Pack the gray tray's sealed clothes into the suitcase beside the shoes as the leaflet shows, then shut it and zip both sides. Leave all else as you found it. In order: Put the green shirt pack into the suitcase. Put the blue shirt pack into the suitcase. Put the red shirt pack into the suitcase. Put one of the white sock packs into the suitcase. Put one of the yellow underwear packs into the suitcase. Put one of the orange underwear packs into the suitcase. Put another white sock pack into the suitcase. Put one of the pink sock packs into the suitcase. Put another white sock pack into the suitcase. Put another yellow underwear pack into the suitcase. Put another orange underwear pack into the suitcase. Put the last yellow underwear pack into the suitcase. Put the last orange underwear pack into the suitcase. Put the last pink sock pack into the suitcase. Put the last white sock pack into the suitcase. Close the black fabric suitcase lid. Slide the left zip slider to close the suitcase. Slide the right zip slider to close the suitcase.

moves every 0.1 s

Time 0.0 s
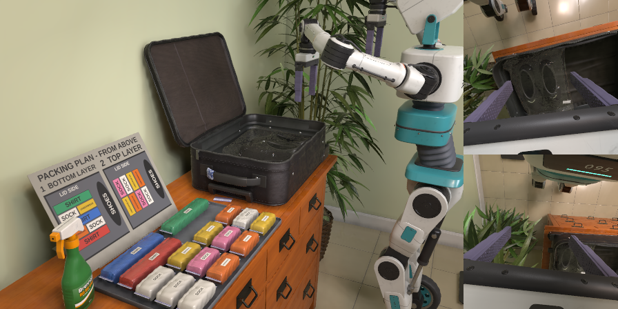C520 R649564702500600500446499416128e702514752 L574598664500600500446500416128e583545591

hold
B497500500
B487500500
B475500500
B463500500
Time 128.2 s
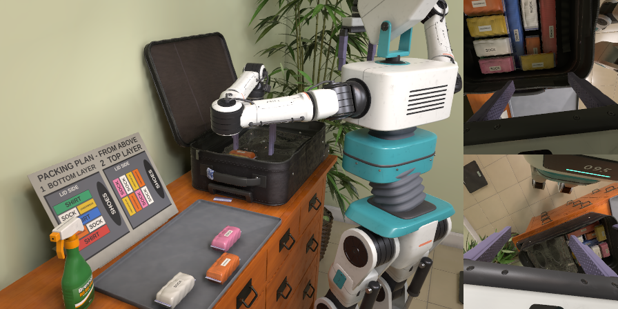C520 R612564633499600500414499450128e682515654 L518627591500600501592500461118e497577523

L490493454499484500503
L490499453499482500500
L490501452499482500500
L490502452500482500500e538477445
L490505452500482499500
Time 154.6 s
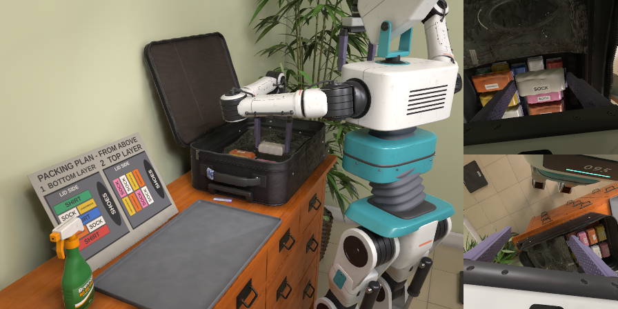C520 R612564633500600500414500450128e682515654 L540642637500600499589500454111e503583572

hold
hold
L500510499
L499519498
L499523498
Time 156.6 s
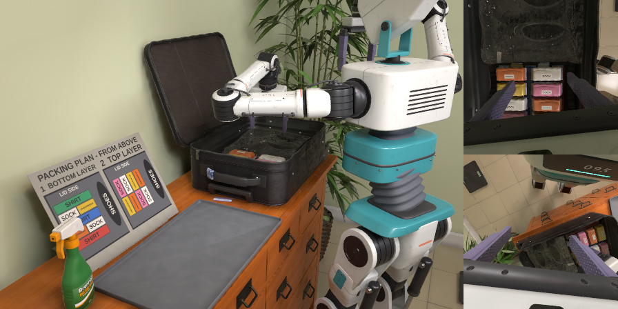C520 R612564633499600500414499450128e682515654 L534619635507596526594502467114e496577554

L460469485513493495500
L457474483513493495500
L456476483513493495500
L455477483513492495496
L455477483514492495500
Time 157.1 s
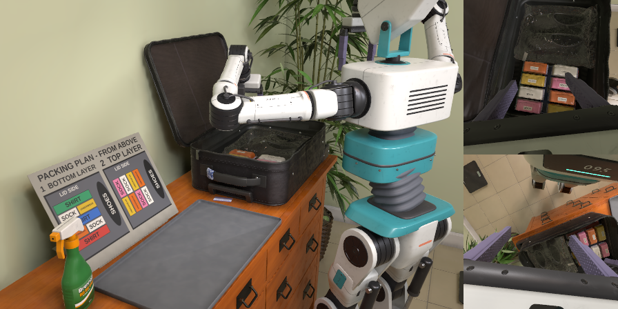C520 R612564633499600500414499450128e682515654 L510604627511586551598499481106e496574523

L455476482514492496500
L454476482513492496500
L454476482513493495496
L454476482513493495500
L454476482513492496500
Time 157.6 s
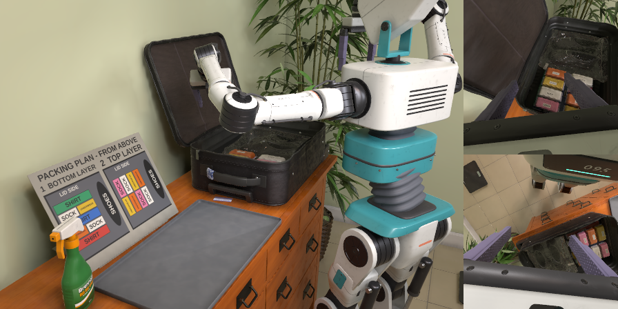C520 R612564633499600500414499450128e682515654 L485590617509569572600493494102e504569502

L455476481513492496500
L454476482514492495496
L453476484514492495500
L452475488513492496500
L451475498513492496500
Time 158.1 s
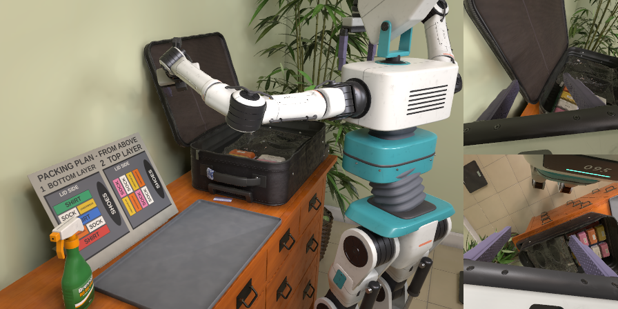C520 R612564633499600500414499450128e682515654 L459577608502547588598484506098e507567497

L452477510514492496496
L459482526514492495500
L467486539513492495500
L477490541511493496500e487507527
L486494535509494498500e491504519
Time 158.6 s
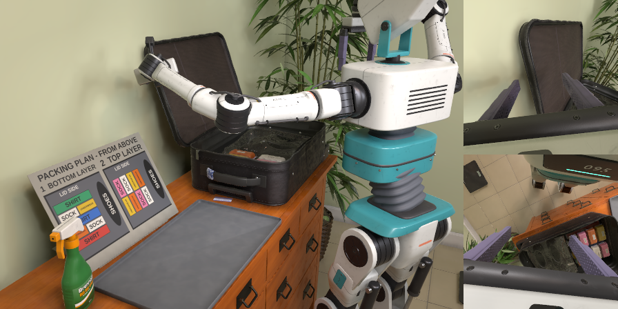C520 R612564634499600500414500450128e682515654 L439568622494525597595472514094e500572512

L494497520e496502509
L499500507502499500500e498501502
hold
hold
L500502511500500500495
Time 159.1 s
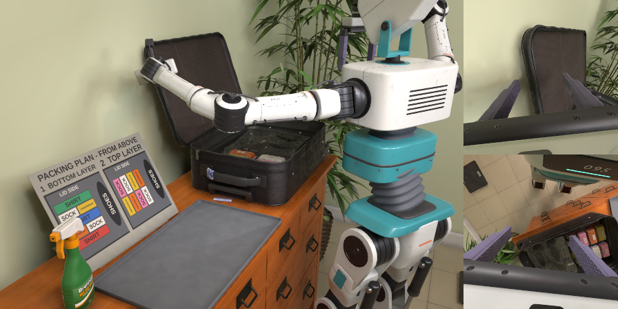C520 R612564633499600500414499450128e682515654 L437567627491520598594471515094e499573515

L498504522500500500491
L497506528
L497506529500499500493
L498505526
L499503520500500501488
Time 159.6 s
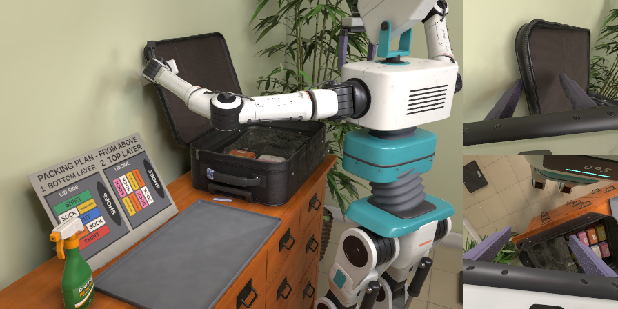C520 R612564633499600500414500450128e682515654 L436570640491520597594471515082e496575526

L507498505503503504500
L517492490506505508494
L524489481508507511500
L530488479509508512494
L532489479509509513500
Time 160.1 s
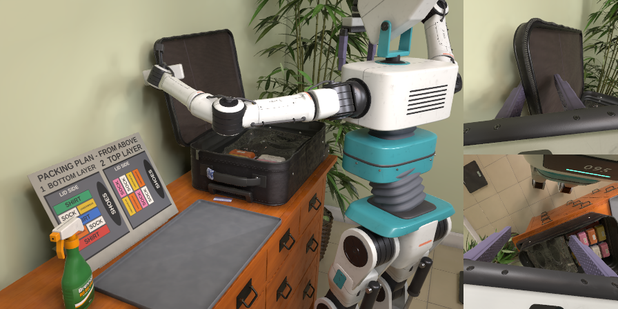C520 R612564633499600500414499450128e682515654 L445566636498508600599485503059e498576517

L533492480508509514496
L533495480507509514500
L534497480507510514496
L534500480507510515500
L533503480506509515500
